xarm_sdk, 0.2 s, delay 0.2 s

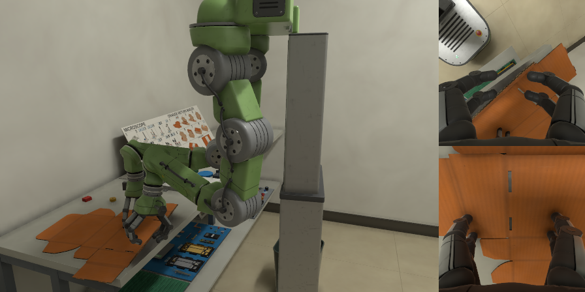R 479 -91 14, 1 0 -100, -4 100 0, 126, tips 19 -75 146, 18 75 146, -18 74 146, -18 -75 146. L 333 134 51, 11 20 -97, 66 71 22, 44, tips 18 30 131, 18 -30 131, -18 -33 132, -18 30 131. Base. Camera -128 992 596, 25 -94 -25, -97 -25 -2
right.set_servo_cartesian([478.6, -90.9, 14.0, 180.0, 0.4, -177.7])
right.set_gripper_position(850)
right.move_thumb(18.6, -75.2, 146.0)
right.move_index(18.4, 74.9, 146.2)
right.move_middle(-18.4, 74.5, 146.1)
right.move_ring(-18.4, -74.9, 146.4)
left.set_servo_cartesian([333.1, 134.1, 51.0, 167.4, -3.1, 137.8])
left.set_gripper_position(297)
left.move_thumb(18.4, 30.2, 130.6)
left.move_index(18.4, -29.8, 130.6)
left.move_middle(-18.4, -32.9, 131.9)
left.move_ring(-18.4, 29.9, 130.6)
base.move(0.0, 0.0, 0.0)

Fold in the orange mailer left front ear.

right.set_servo_cartesian([473.7, -91.8, -3.5, 180.1, 0.0, -177.5])
right.set_gripper_position(802)
right.move_thumb(17.6, -67.4, 149.0)
right.move_index(18.4, 70.6, 148.3)
right.move_middle(-18.4, 72.5, 147.0)
right.move_ring(-18.4, -67.3, 148.5)
left.set_servo_cartesian([375.9, 128.6, 61.9, 172.3, -3.0, 137.9])
left.set_gripper_position(299)
left.move_thumb(18.4, 29.5, 131.1)
left.move_index(18.4, -30.3, 130.9)
left.move_middle(-18.4, -26.4, 128.5)
left.move_ring(-18.4, 30.3, 130.8)
base.move(-0.2, 0.0, 0.0)
